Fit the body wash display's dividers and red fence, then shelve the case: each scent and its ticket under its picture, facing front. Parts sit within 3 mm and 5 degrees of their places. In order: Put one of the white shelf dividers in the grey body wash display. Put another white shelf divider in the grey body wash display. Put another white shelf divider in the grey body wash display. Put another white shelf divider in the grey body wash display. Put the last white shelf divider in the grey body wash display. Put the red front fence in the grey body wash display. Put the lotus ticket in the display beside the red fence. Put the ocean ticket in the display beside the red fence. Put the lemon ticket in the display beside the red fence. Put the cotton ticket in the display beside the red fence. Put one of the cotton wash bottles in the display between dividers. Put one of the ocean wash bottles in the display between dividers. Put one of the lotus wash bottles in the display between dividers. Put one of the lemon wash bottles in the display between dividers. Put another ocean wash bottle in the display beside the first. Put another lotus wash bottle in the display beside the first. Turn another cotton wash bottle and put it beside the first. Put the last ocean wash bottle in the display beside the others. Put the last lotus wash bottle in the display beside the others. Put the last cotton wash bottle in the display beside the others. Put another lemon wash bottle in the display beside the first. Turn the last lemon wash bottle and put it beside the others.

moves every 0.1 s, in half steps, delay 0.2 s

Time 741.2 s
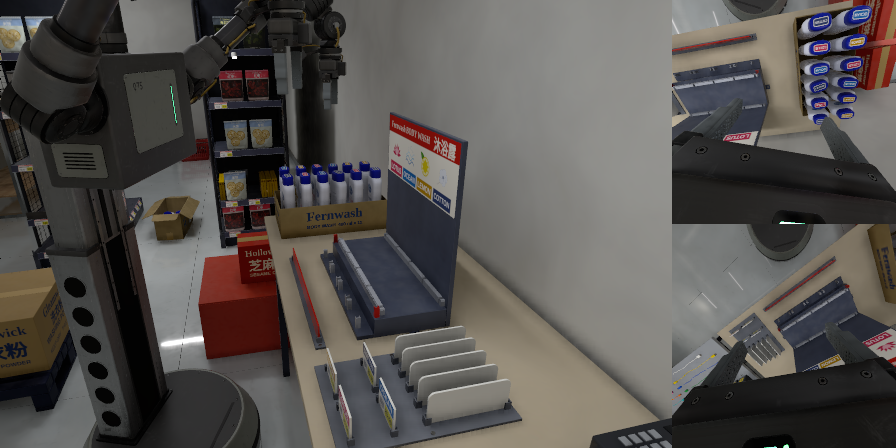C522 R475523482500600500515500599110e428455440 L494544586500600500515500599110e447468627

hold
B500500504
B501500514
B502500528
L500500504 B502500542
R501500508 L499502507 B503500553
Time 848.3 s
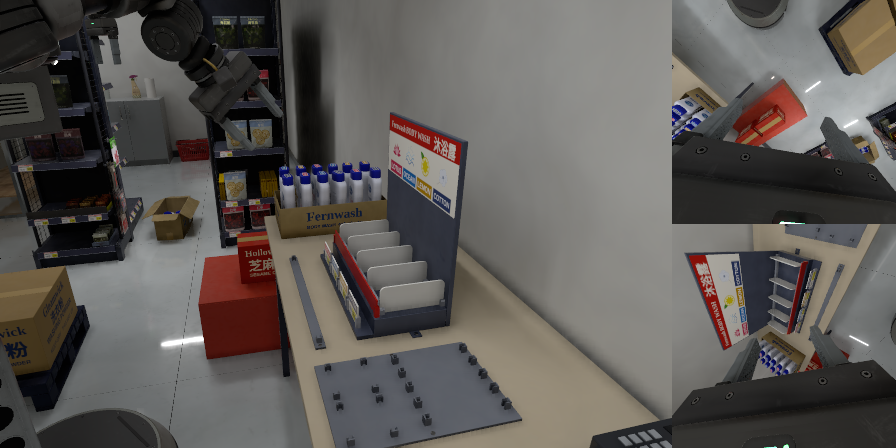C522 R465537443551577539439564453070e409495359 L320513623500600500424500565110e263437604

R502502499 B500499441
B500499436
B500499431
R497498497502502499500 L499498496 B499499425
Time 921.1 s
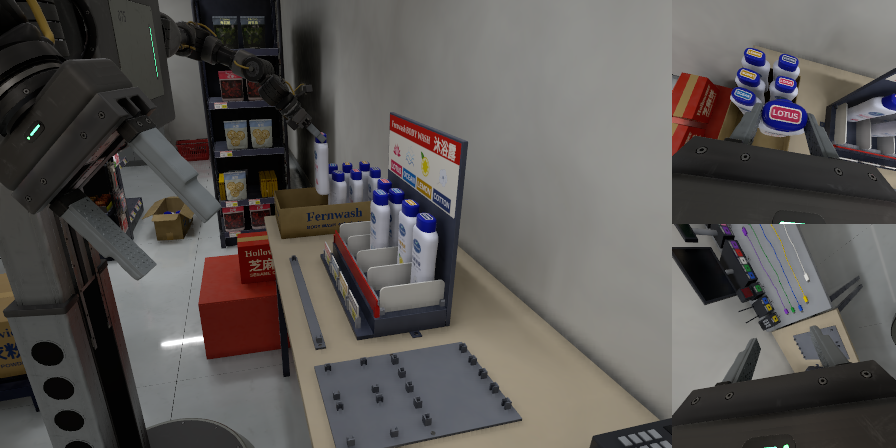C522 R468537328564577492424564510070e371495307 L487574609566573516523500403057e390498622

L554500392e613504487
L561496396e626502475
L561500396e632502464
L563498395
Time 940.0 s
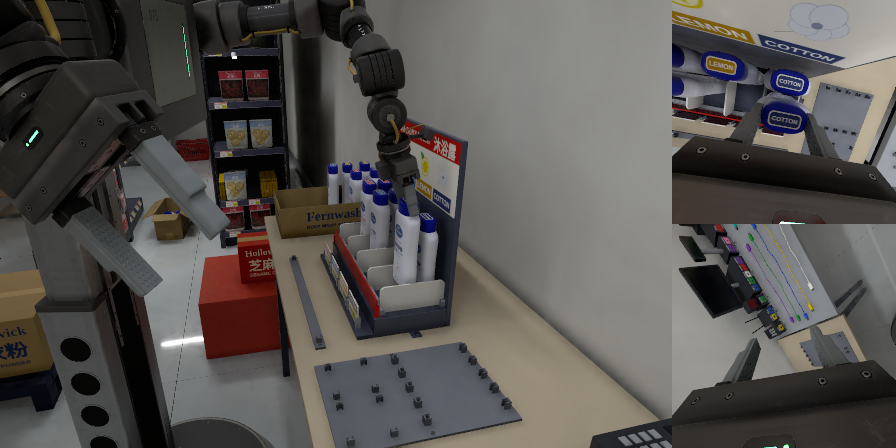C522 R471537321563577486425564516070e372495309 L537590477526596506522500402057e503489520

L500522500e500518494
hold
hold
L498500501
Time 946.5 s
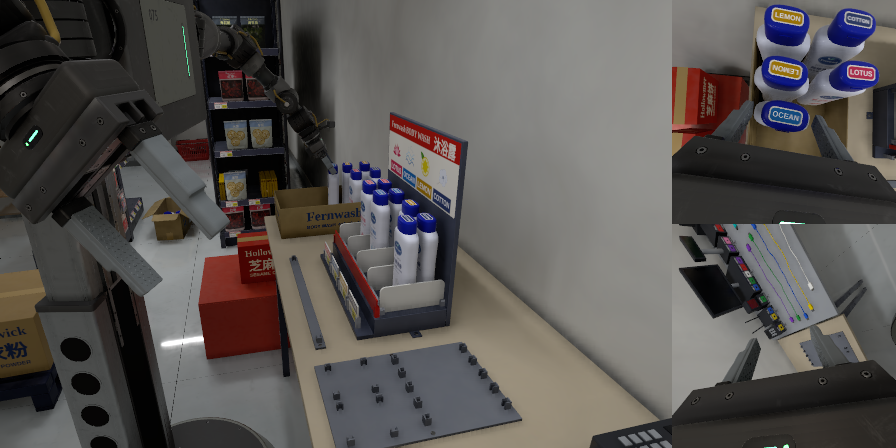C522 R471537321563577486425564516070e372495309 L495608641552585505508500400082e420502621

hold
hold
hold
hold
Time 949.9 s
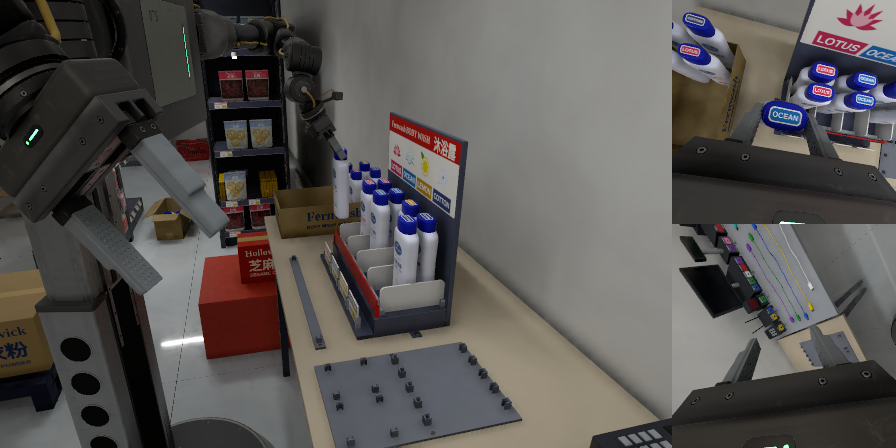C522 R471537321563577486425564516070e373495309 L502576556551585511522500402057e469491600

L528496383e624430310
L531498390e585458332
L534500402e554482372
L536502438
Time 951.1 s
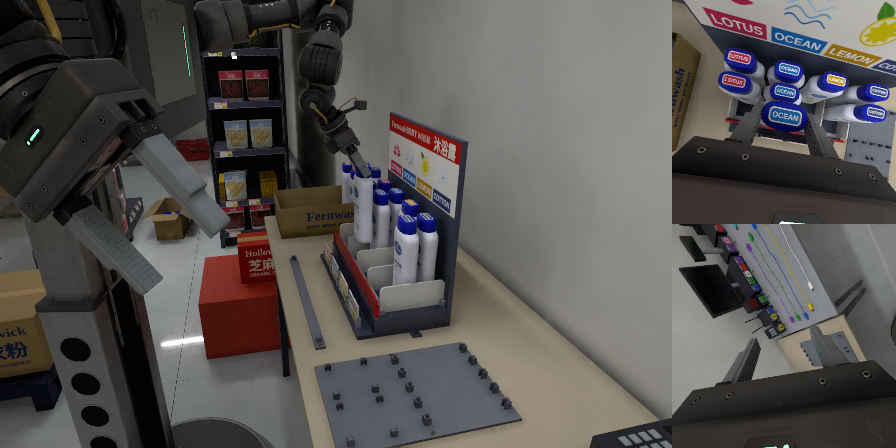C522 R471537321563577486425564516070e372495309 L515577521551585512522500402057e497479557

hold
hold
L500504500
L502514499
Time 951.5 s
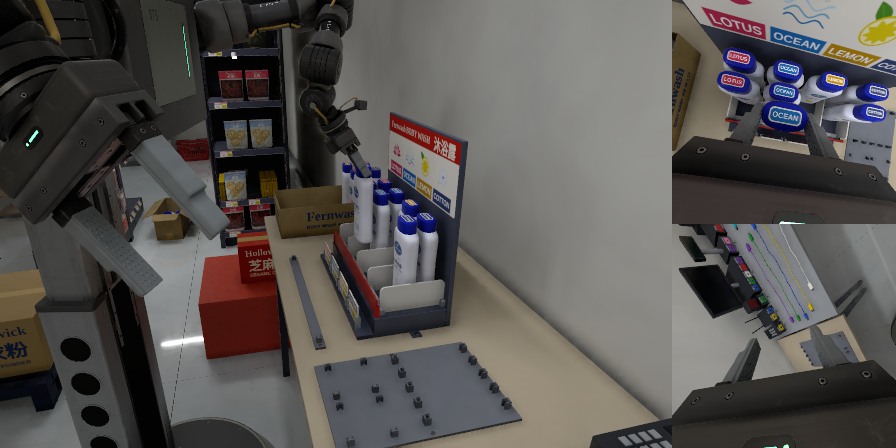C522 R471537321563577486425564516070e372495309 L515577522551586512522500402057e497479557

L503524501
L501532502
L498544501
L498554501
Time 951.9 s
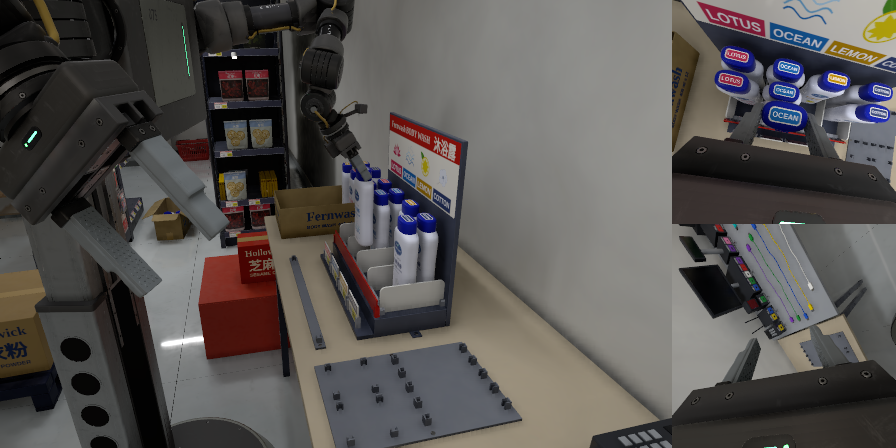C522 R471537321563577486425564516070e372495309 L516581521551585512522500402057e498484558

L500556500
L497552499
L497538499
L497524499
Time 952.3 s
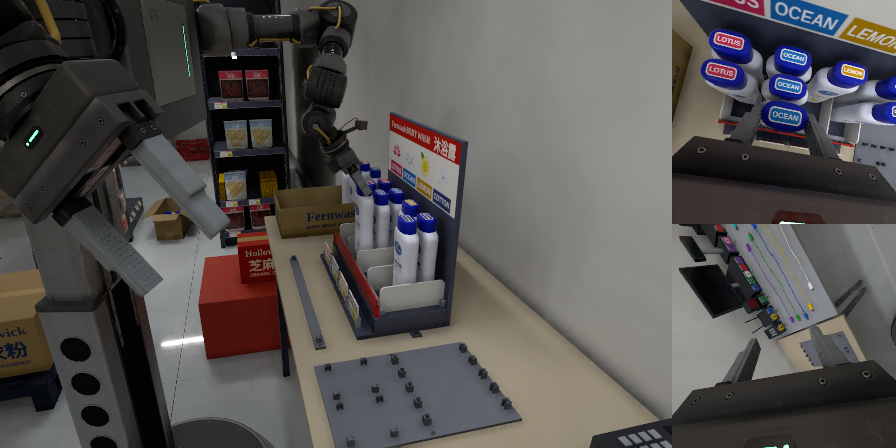C522 R471537321563577486425564516070e372495309 L516592522551585512522500403057e498495558

hold
L498500501
hold
hold
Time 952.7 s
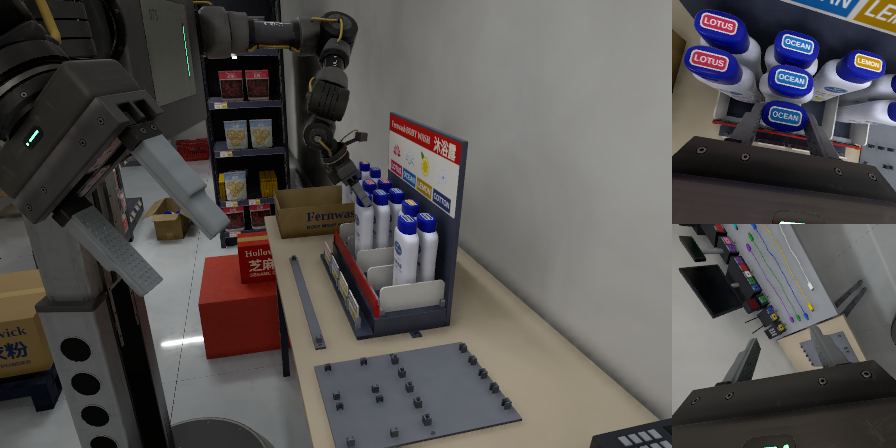C522 R471537321563577486425564516070e372495309 L516597521551585512522500402057e498498558

hold
L500502500501500502515
hold
hold
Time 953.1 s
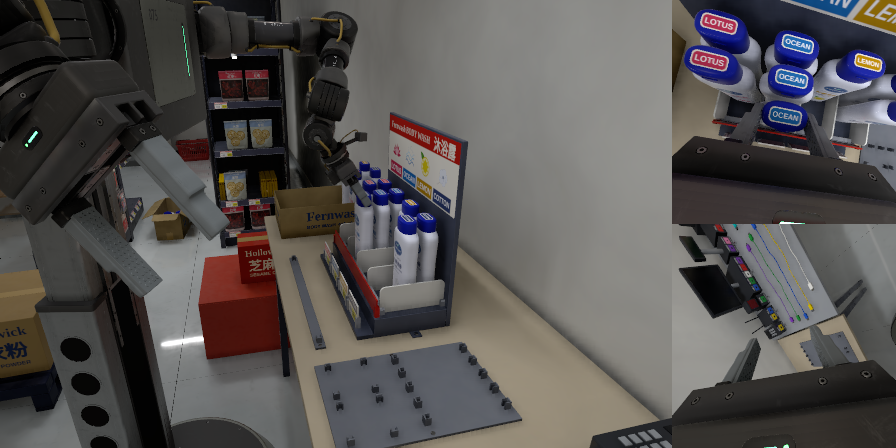C522 R471537321563577486425564516070e372495309 L516597522550586512522501402066e498498558

hold
L496492500
L491478499
L484454502
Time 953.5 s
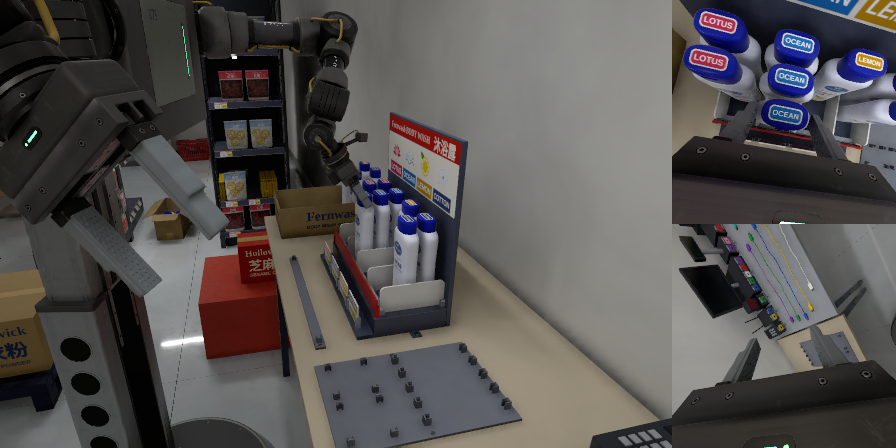C522 R471537321563577486425564516070e372495309 L515596521550586512522501403072e498497558

L475428512
L473430541
L483460580
L493488611500500500500
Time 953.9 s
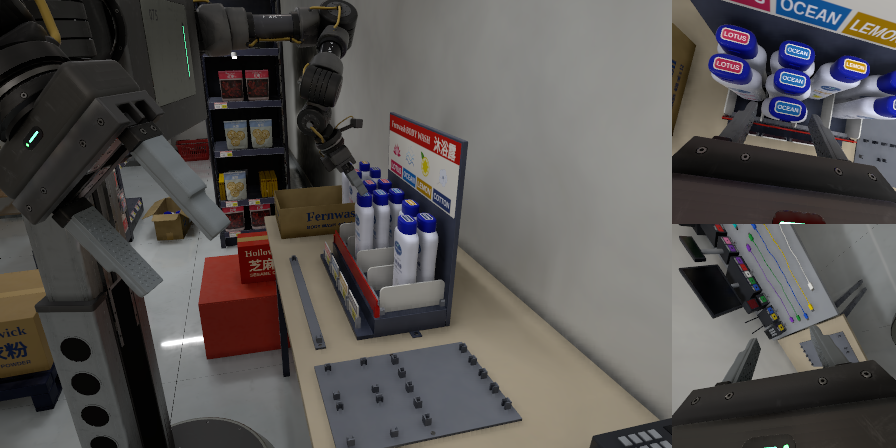C522 R471537320563577486425564517070e372495309 L511584526550586512522501402072e497488560

L497502622
L497506622e367538663
Re502500499 L496506618e354542647
L495504616e349534623
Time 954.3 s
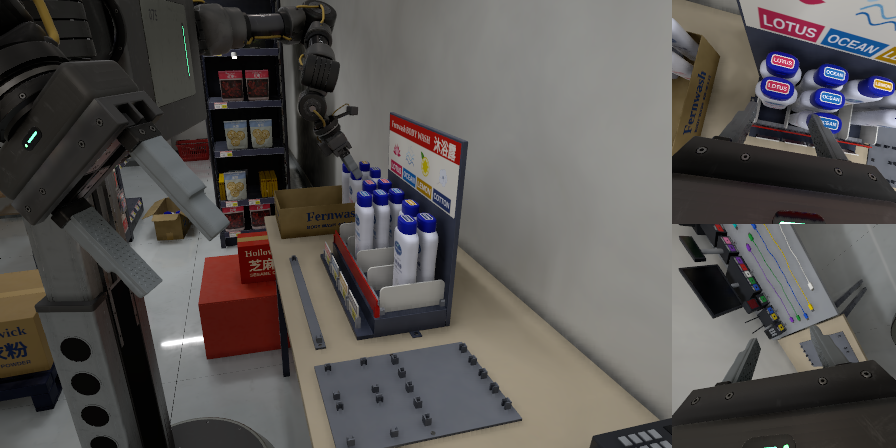C522 R471537321563577486425564516070e372494309 L511584547550586512522500402072e478491592

L496508614500502500500e355522595
L499510615e365518576
L498520617e380516555
L499522615499502498510e396510537
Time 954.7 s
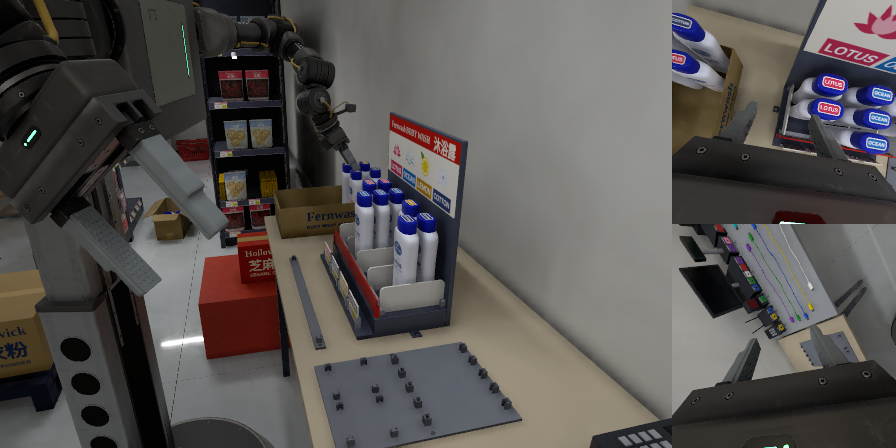C522 R471537320563577486425564517070e372495309 L510585571550586512522501402072e449496613

L499526615
L498526613
L497526611
L497524611
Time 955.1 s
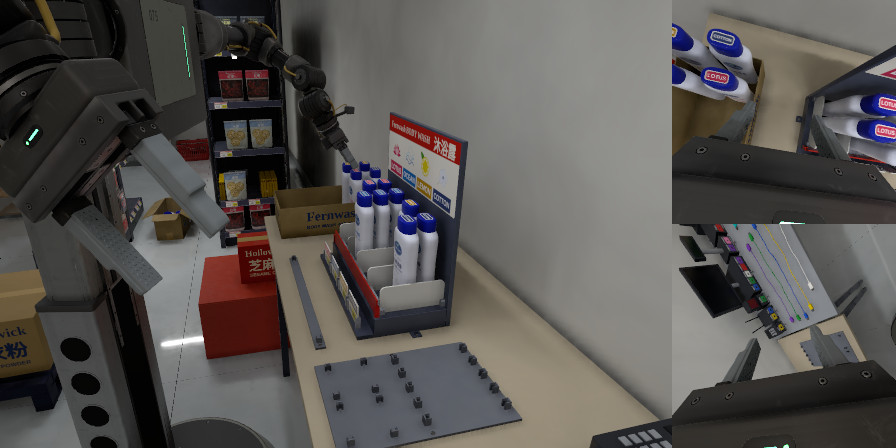C522 R471537321563577486425564516070e373495309 L510590594551585511521500402082e431498619

L498524608
L499522593500502500500
L497518568
L499508539
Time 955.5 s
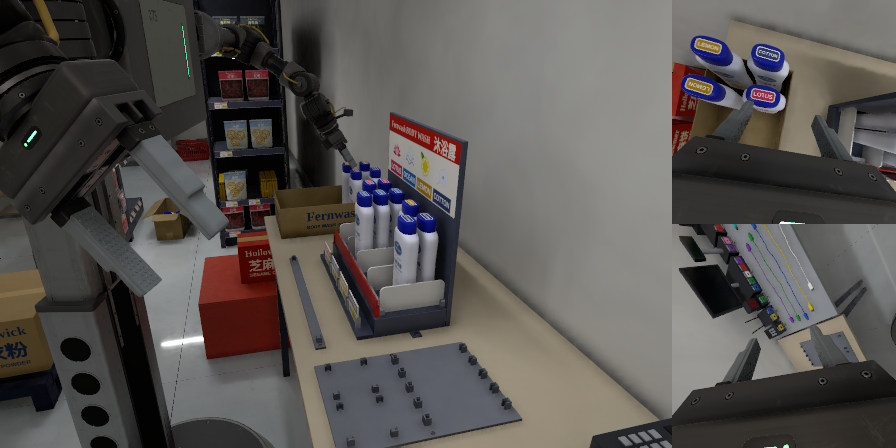C522 R471537321563577486425564516070e373495309 L510595616551585510520500402082e425499620

hold
hold
hold
hold
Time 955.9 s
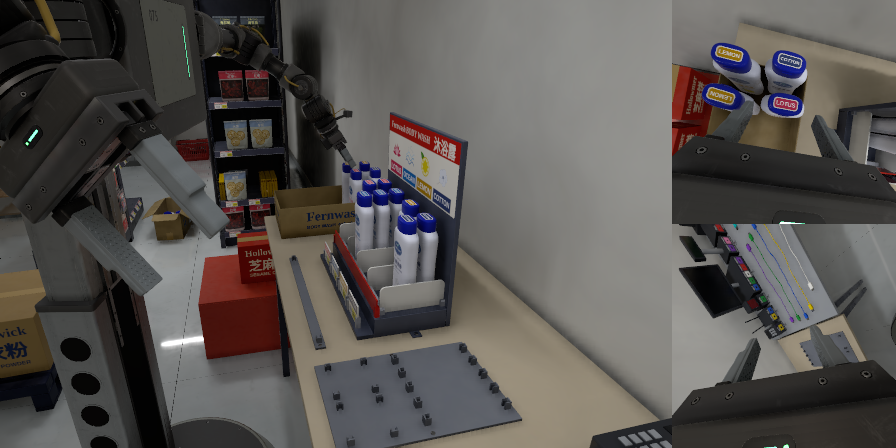C522 R471537321563577486425564516070e373495309 L510596621551585510520500402082e424500620

L500502500
hold
hold
hold
hold
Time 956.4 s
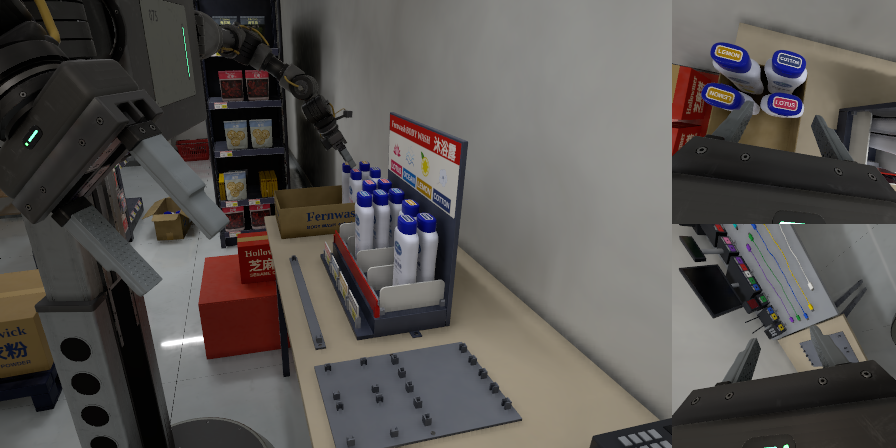C522 R471537321563577486425564516070e373495309 L510597621551585510520500402082e424500620

hold
L504510500500498500500
L511524500
L518540501500498500500
L523548504
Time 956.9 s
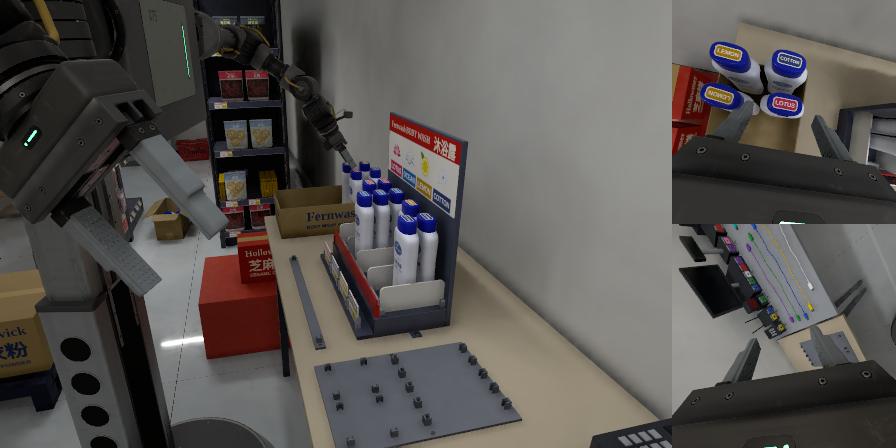C522 R471537321563577486425564516070e373495309 L511600621551585511521500402082e427500620

L521544504
L515532505
L507518501
hold
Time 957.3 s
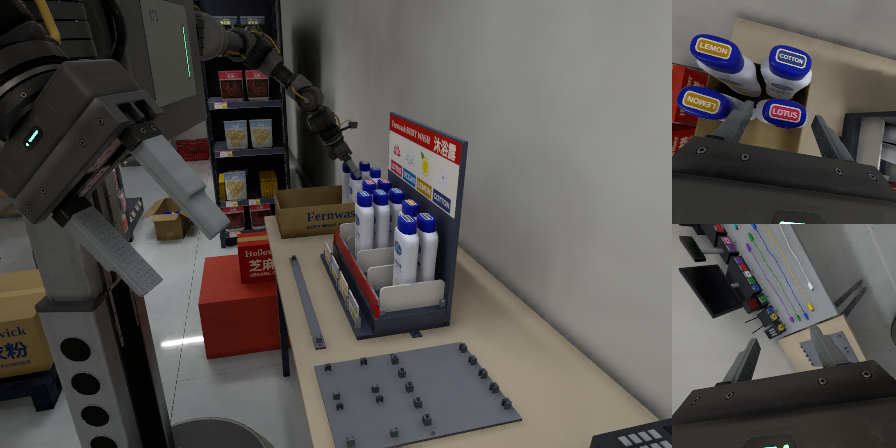C522 R471537321563577486425564516070e373495309 L515607621551585511521500402082e434504618

hold
L500498500500500500469
hold
hold
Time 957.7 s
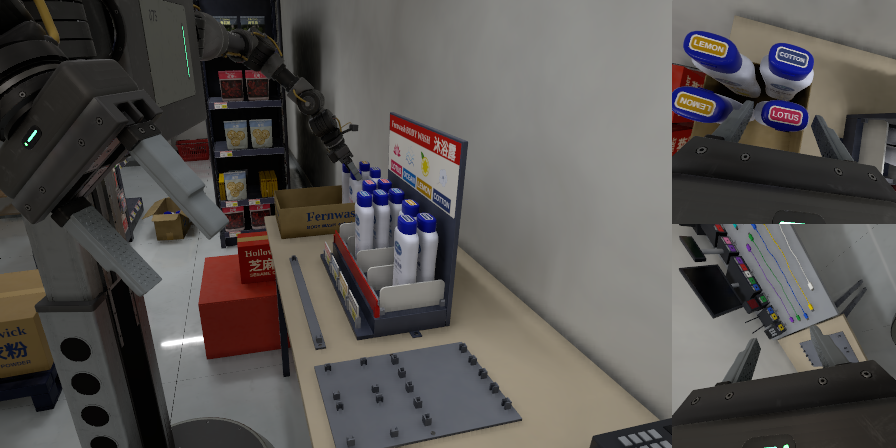C522 R471537321563577486425564516070e373495309 L515608621551585511521500402082e435504618

hold
hold
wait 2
L500500500500498500490
hold
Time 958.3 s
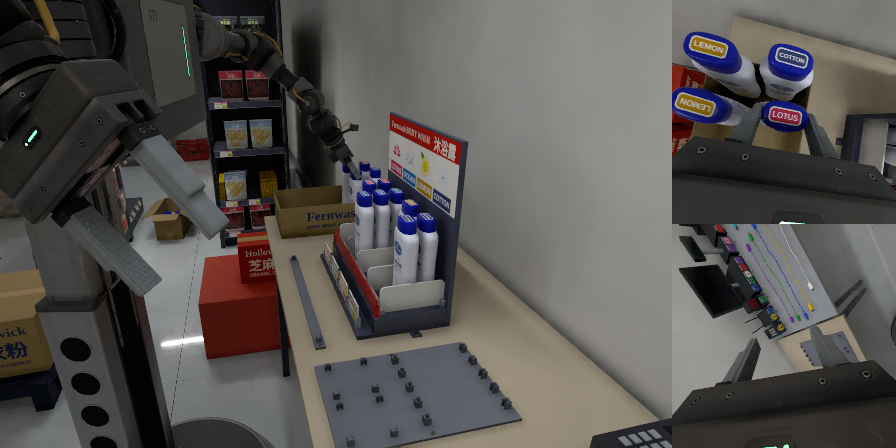C522 R471537321563577486425564516070e373495309 L515608621551585511521500402057e435504617

hold
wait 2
L498486501
L498468501
L497434499
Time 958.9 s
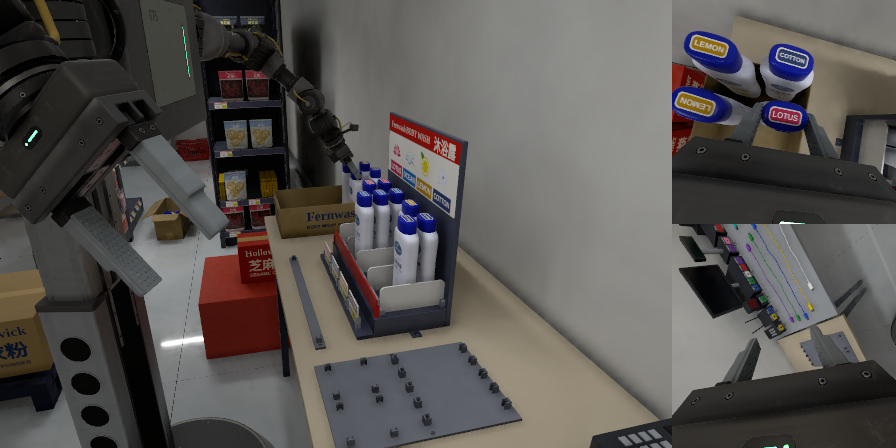C522 R471537321563577486425564516070e373495309 L515608621550586511522500402057e435504618

L494404496
L492386497501502497500
L493384492
L490396474
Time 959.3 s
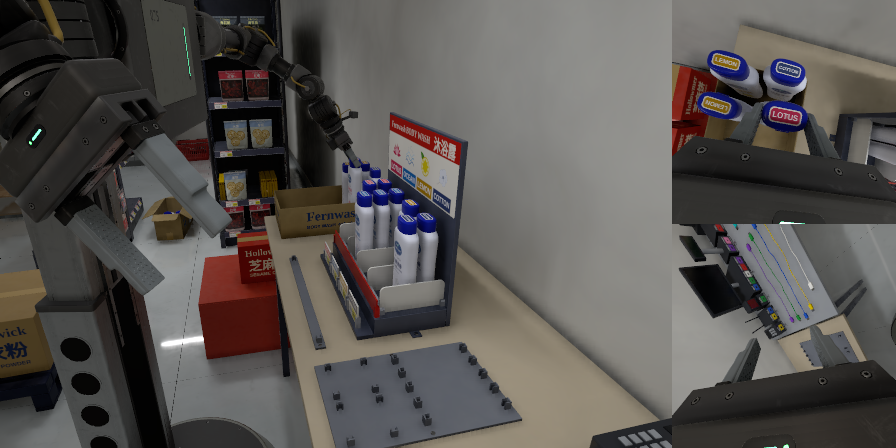C522 R471537321563577486425564516070e373495309 L514592621550586511522500402057e426499620

L484416448499500498500
L479452420
L474480398
L469496385
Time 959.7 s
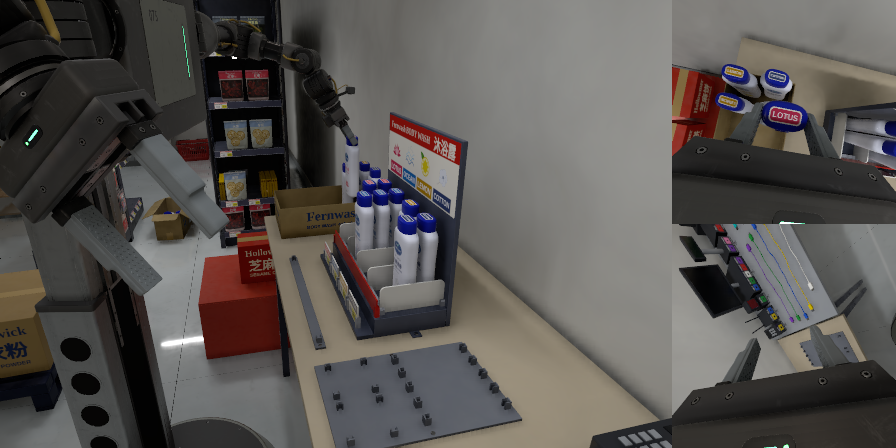C522 R471537321563577486425564516070e373495309 L511575612550586512522500402057e419496621

L468500383
L471500385
L475500385e570490487
L484500386
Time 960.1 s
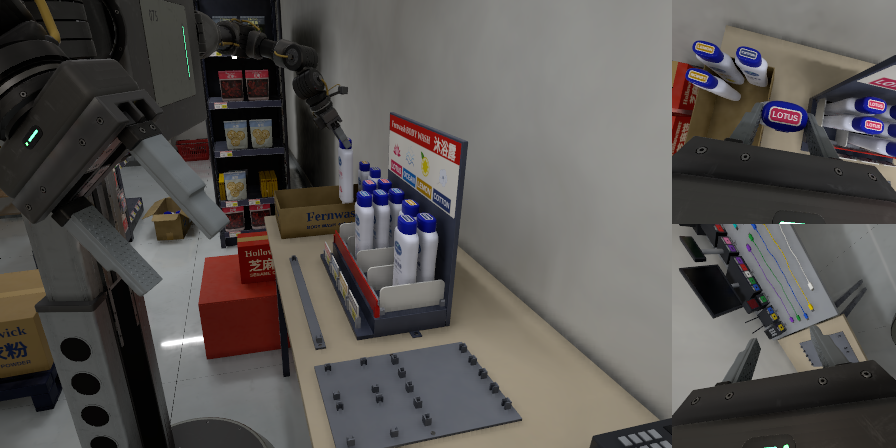C522 R471537321563577486425564516070e373495309 L504575587551585512522500402057e424497620

L495498386500500500500
L508500385
L521500386
L529502391e667470400
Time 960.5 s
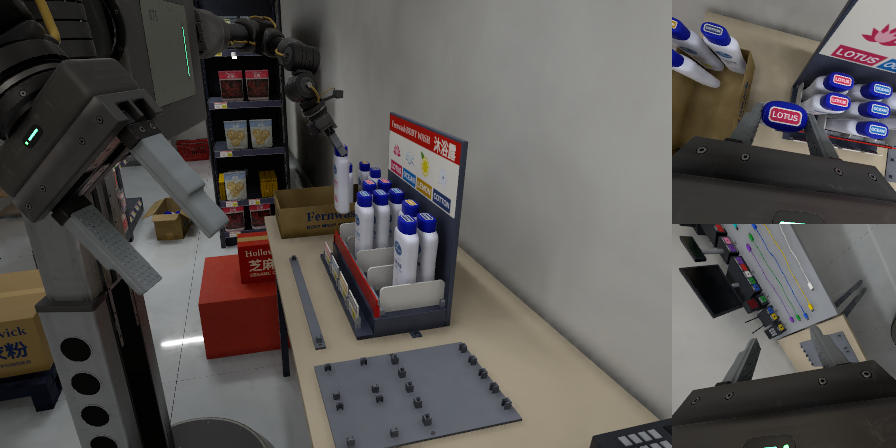C522 R471537321563577486425564516070e373495309 L502576567551585512522500402057e448494613

L532504403e644464392
L530502430e602468411
L521502457
L510500483
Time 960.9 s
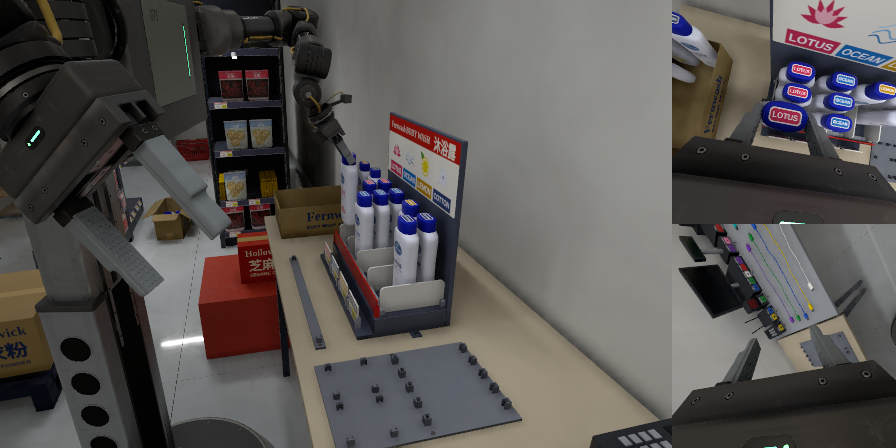C522 R471537320563577486425564516070e373495309 L509577547551586512521500402057e476488593

hold
hold
hold
hold
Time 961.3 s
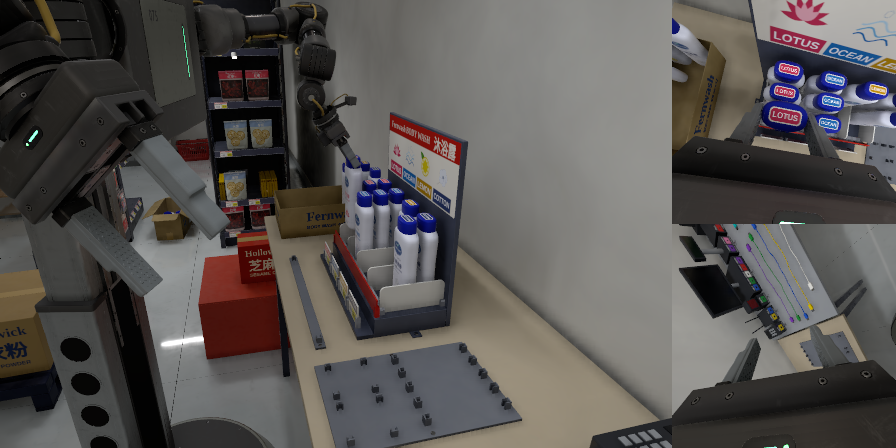C522 R471537321563577486425564516070e373495309 L510577545551586511522500402057e479488590

hold
hold
hold
hold
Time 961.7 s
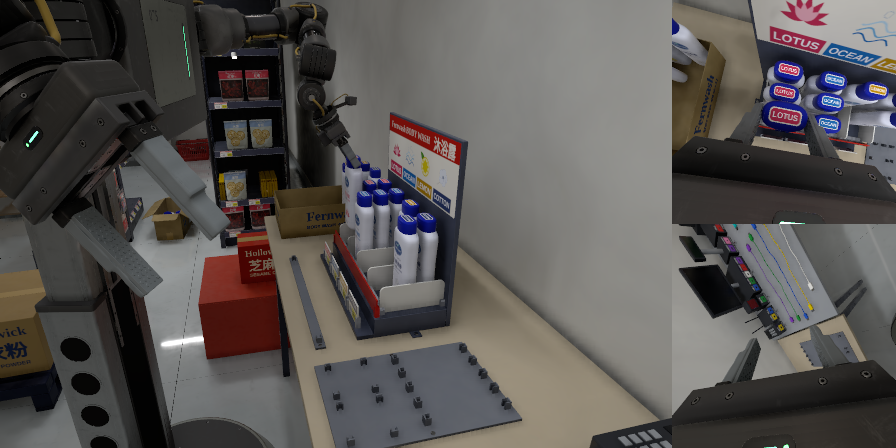C522 R471537321563577486425564516070e373495309 L510577545551586511522500402057e479488591

hold
L501504497
L503514497
L502524499
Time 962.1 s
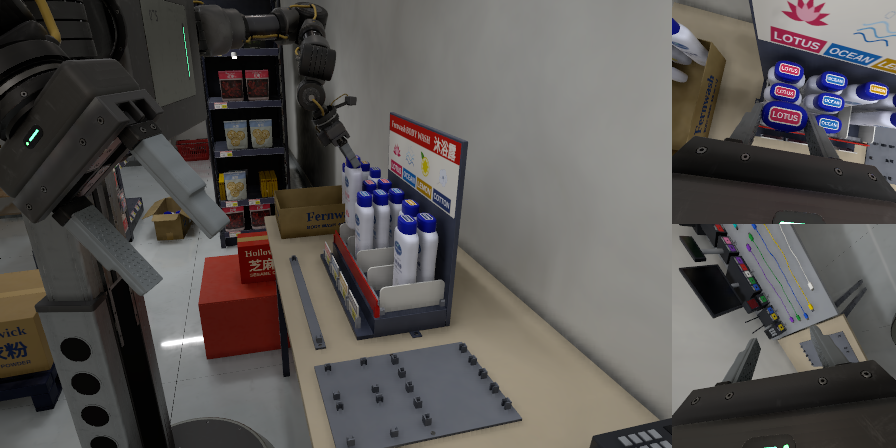C522 R471537321563577486425564516070e373495309 L510578545551586511522500402057e479488590

L500532500
L498544501
L498554501
L498558501
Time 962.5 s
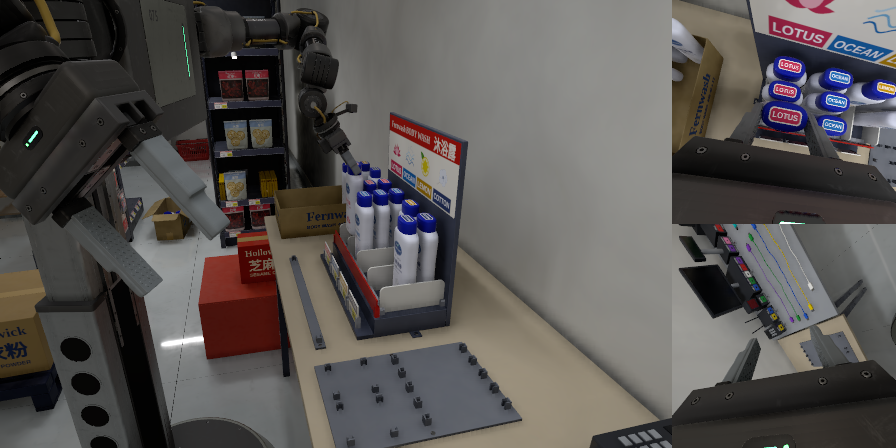C522 R471537321563577486425564516070e373495309 L511586545551585511522500402057e479495591

L497554499
L497538499
L498520501
L500506500
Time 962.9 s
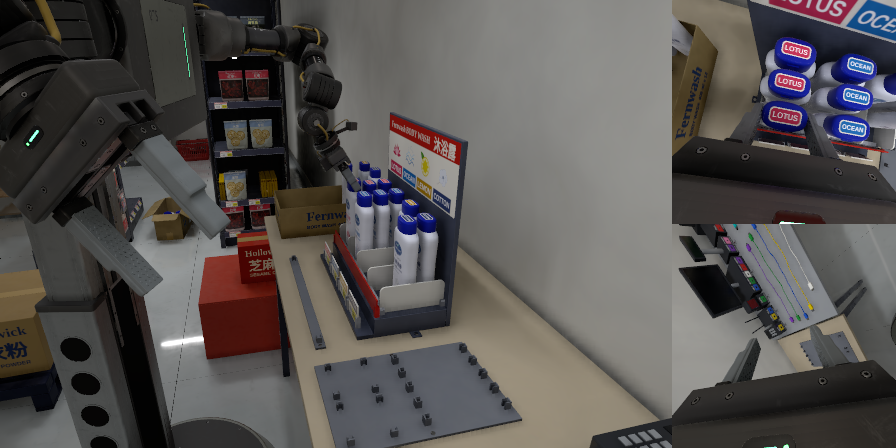C522 R471537321563577486425564516070e373495309 L511596545551585512522500402057e477504592

hold
L499500498
hold
hold
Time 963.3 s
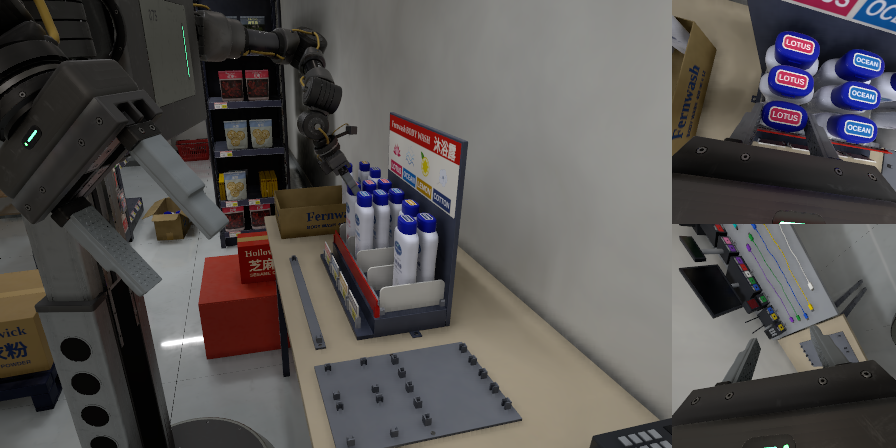C522 R471537321563577486425564516070e373495309 L511597545551585512522500402057e477505592

L500504500500500500515
hold
L500502500
hold
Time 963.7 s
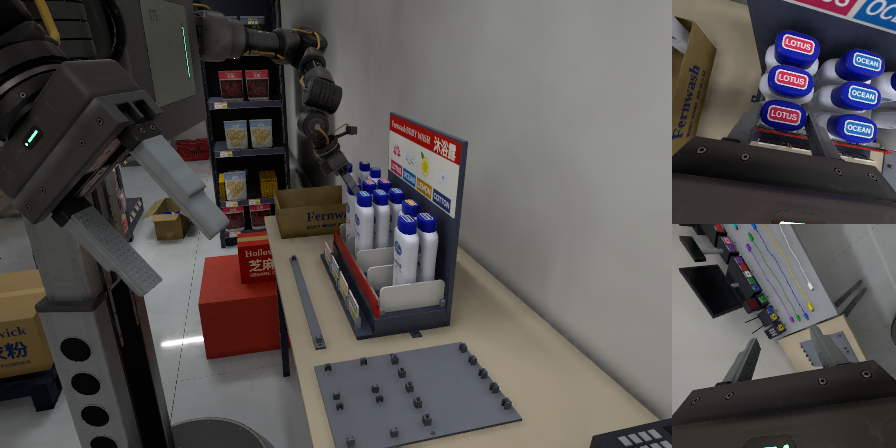C522 R471537321563577486425564516070e373495309 L510597545551585512522501402072e477505592

L497490499
L491478499e509478494
L486456502
L478430511501500502500
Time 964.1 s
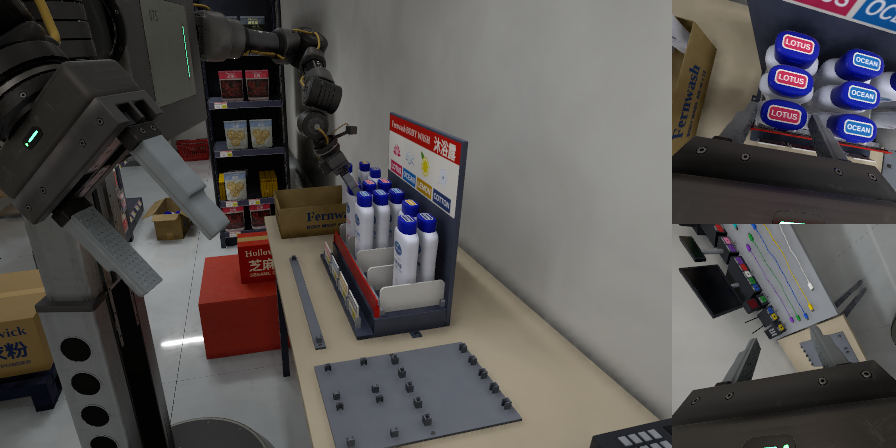C522 R471537321563577486425564516070e373495309 L510594545551585511522500402072e478503591

L487432538500500504500
L506462573499502507500
L520492604497502510500
L527506616497502510500e388500580
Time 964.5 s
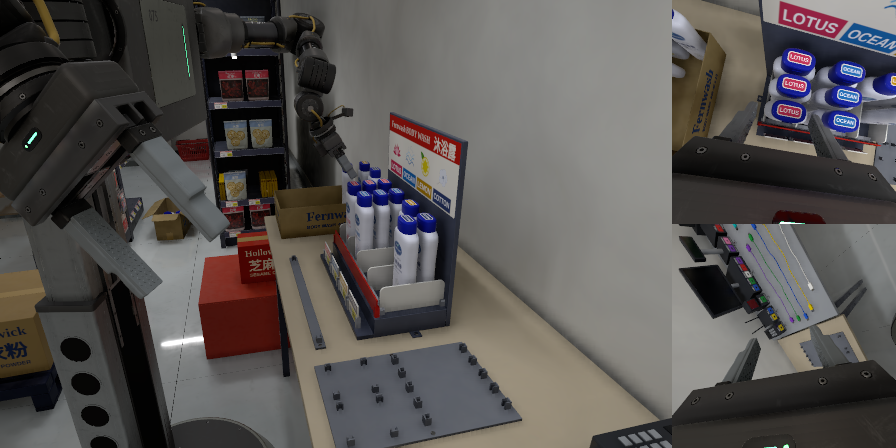C522 R471538320563577486425564517070e373495309 L508584551549587511521501402072e470495599

L530512613497504510500
L533514608498504512500
L530516602498504512510
L528518603497502510500
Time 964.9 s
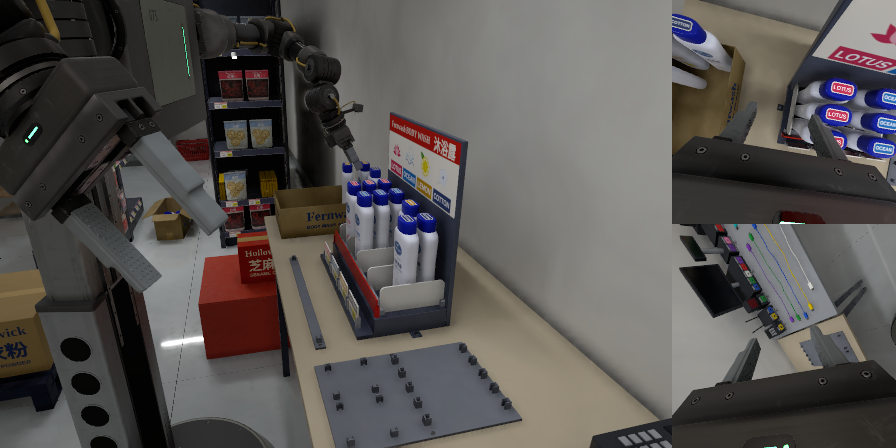C522 R471537321563577486425564516070e372495309 L514586574542590509519500402072e451495612

L528520607499502509500
L529522609499504509500
L529524609497504510500e509500496
L528522607497502510500e522500491
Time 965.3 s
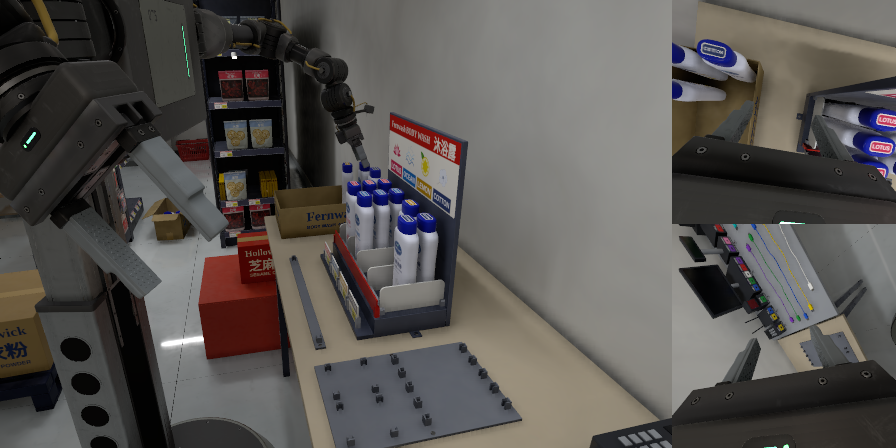C522 R471537321563577486425564516070e372495309 L520590596535593507517501401082e446497614

L530518602499502509500
L528518601499502509500
L524516585499502509500
L517512564
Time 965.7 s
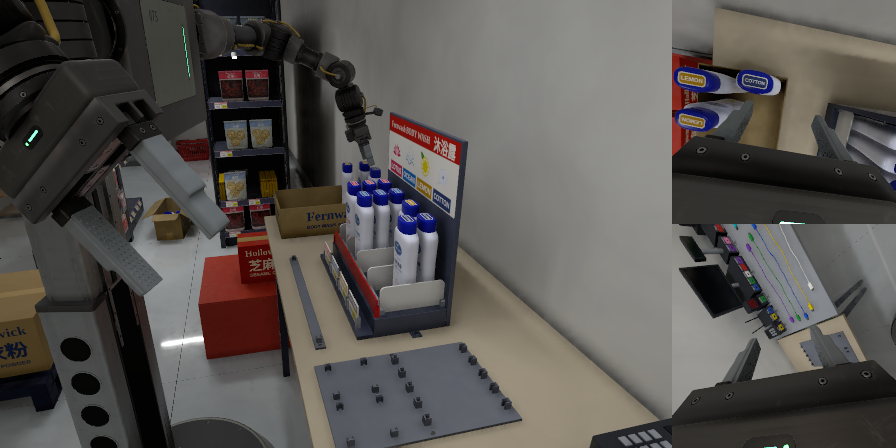C522 R471537321563577486425564516070e373495309 L526594617529596504515500401082e452498611

L510508537
L504502516
hold
hold
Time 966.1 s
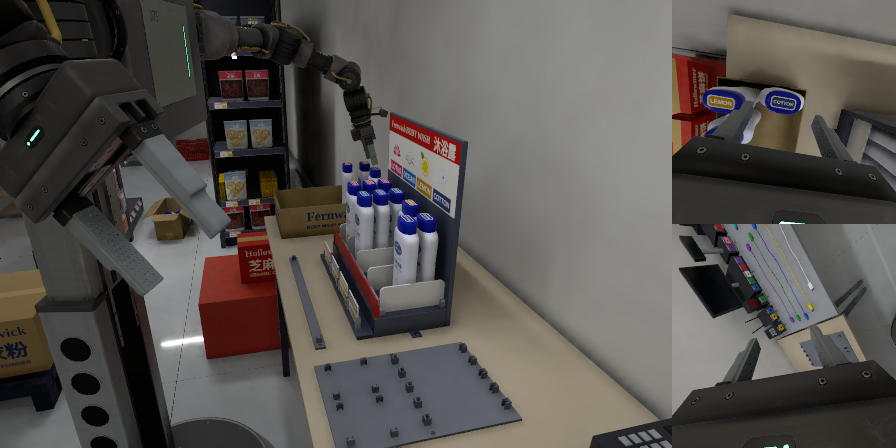C522 R471537321563577486425564516070e373495309 L529596626527596504514500401082e457500608

hold
hold
hold
hold
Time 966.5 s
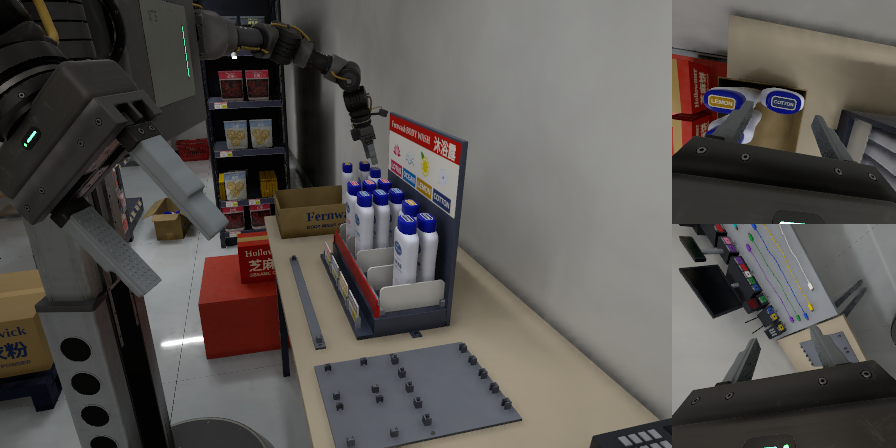C522 R471537321563577486425564516070e373495309 L529596626527596504514500401082e457500608

hold
L503512501501498502500
L506526504501494502500
L512544504500494500500
L515554505500494500500
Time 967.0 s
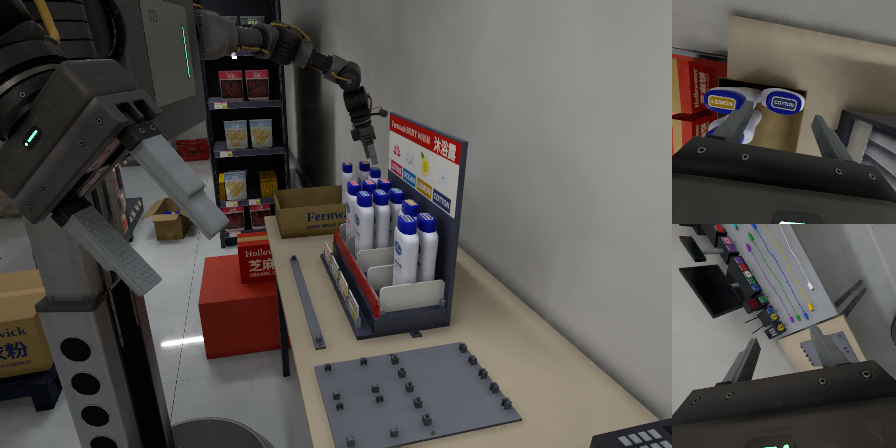C522 R471537321563577486425564516070e373495309 L529598626526596504515500401082e459501607

L512550502
L507536501
L503518501
hold
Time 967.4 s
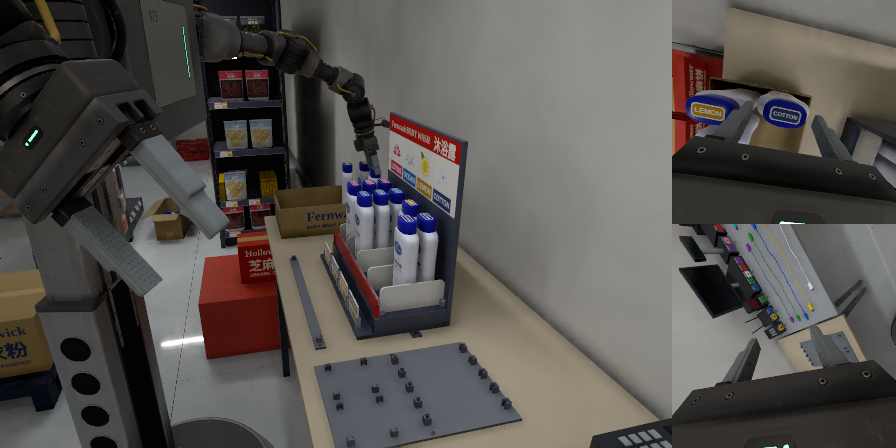C522 R471537321563577486425564516070e373495309 L532607627526597505519500402082e464508603

hold
L500500500500500500469
hold
hold
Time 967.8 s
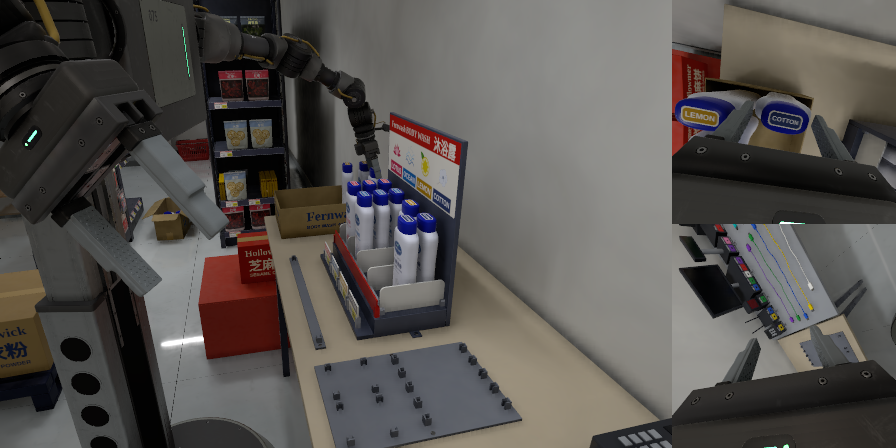C522 R471537321563577486425564516070e373495309 L532609627526596505519500402082e464509603

hold
hold
hold
hold
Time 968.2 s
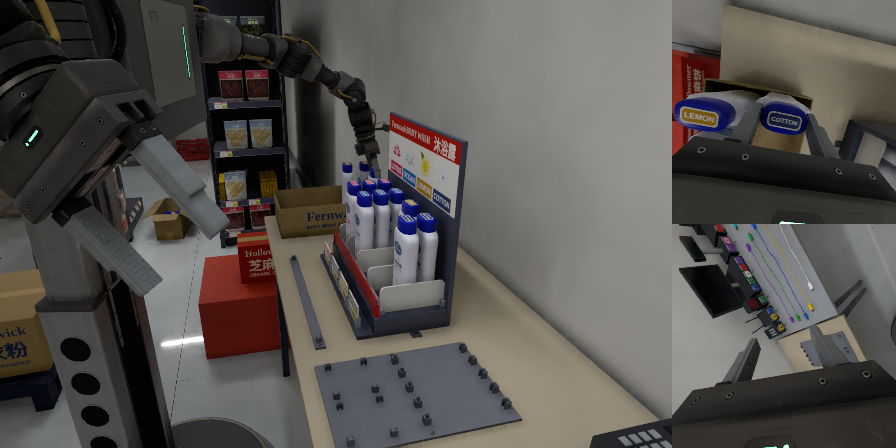C522 R471537321563577486425564516070e373495309 L532609626526596505519500402057e464509602

hold
L498486501500500500490
L496466501
L497432499
L497404497
L494384496
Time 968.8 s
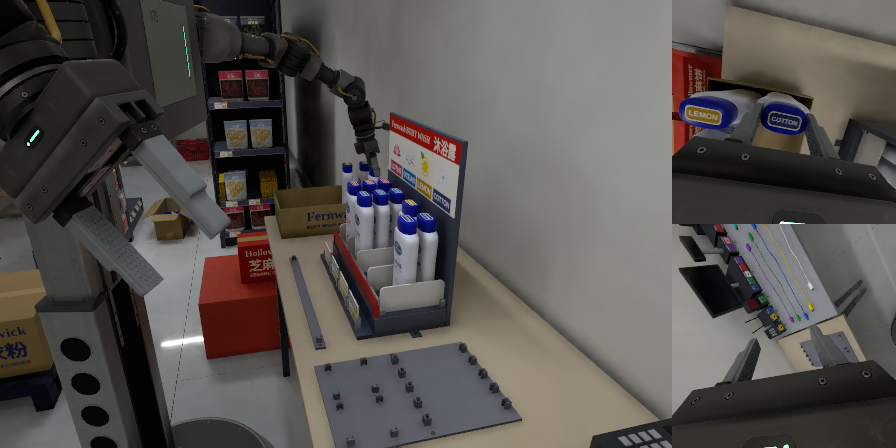C522 R471537321563577486425564516070e373495309 L532605627525597505519501402057e462505605

L491384493
L480396476499498498500
L465418456e446454526
L447450433
